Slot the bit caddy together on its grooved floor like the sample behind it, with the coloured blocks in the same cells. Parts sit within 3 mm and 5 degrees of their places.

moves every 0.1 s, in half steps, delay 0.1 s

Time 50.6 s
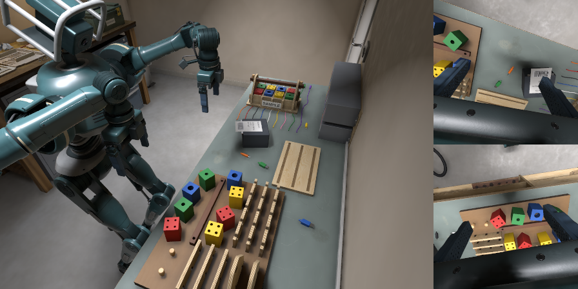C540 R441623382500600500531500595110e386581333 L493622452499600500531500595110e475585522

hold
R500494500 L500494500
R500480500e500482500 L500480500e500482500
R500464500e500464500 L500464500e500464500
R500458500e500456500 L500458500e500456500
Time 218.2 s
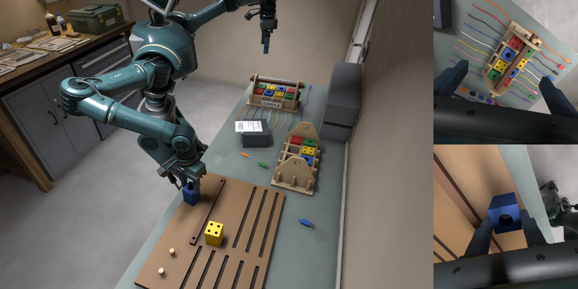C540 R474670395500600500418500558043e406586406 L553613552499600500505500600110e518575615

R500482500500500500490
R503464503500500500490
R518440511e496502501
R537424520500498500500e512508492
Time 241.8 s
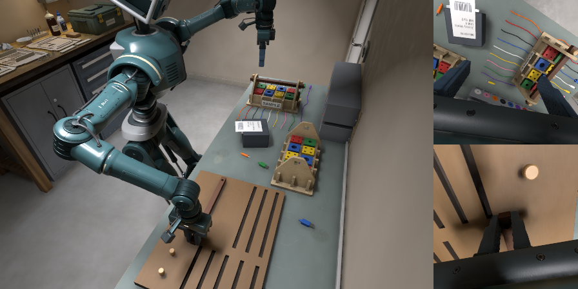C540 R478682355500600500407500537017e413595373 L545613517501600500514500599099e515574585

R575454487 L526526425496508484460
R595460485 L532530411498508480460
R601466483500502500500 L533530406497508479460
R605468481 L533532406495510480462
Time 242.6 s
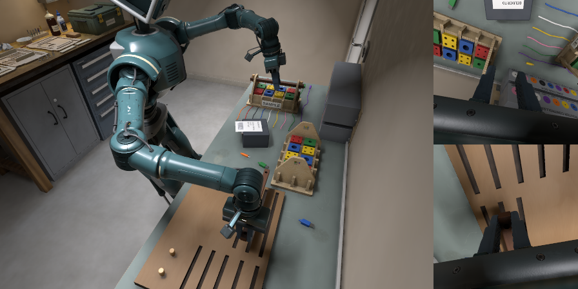C540 R518666347499600500408499538017e445605373 L558626481527596493527500596030e520578557

R591474484 L532530408494510479500
R570480487 L532528408492510480500
R546488493 L532530408492510480500
R525494504 L529534413494508481500
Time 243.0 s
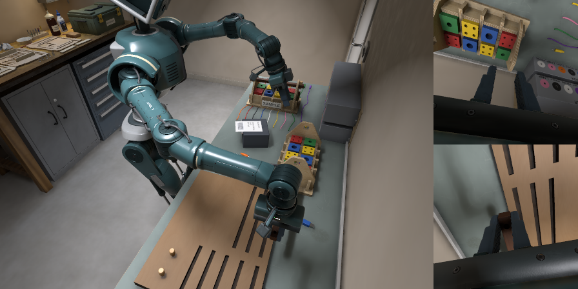C540 R535661344499600500408500539017e469605382 L565632461540591486534500594030e518583541

R515498516 L526540422494508484500
R505500514 L519538447495506488500
L511530474496502493500
L505516493
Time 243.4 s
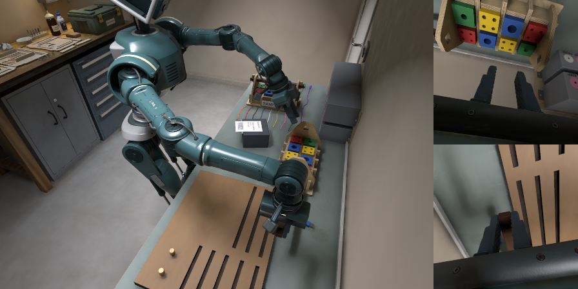C540 R538661346500600499408500539017e473604384 L569640446548586481539499592030e513590526

L501506499
hold
hold
R501500501 L510504510
R503500503 L522506523500502500500
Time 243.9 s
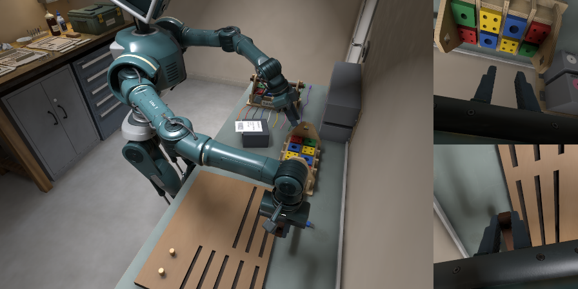C540 R538661347500600499408500539017e473604384 L570642446549585480538500592030e513591525

L537512540
R501498504 L548518549
R501498504503502500500 L550524551
L548526549
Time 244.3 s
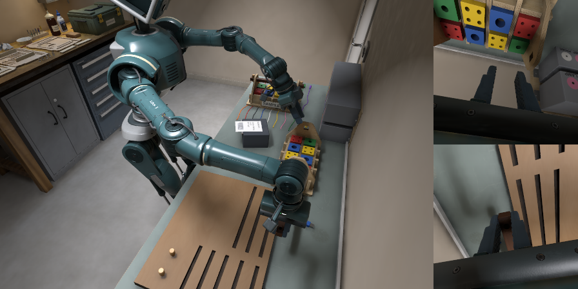C540 R538661347500600499408500539017e473604384 L577644453549585480539500592030e516593531

R503500503500500500500 L538528538
R501500504 L527532529
R500500503 L515534516
R500500503 L504534504
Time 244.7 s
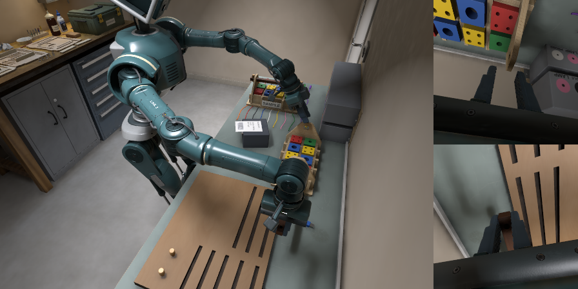C540 R539661348500600500408500539017e473604384 L585651462548585480539500592030e518597536

L501526499
R500500503 L500516500500500500470
R501500504 L500508500
hold
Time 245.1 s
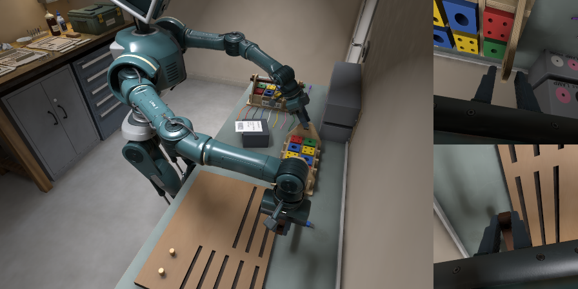C540 R539661348500600500408500539017e473605384 L586656462548585480539500592025e518600536

R504500507
R504498510
R507498513
R507500513
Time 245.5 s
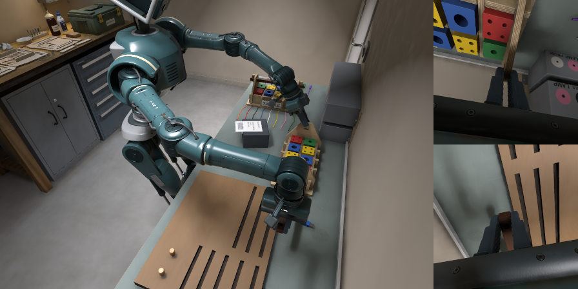C540 R540661350500600500408500539017e473605384 L586657463548585480539500592008e518600536

R505500512
hold
hold
hold
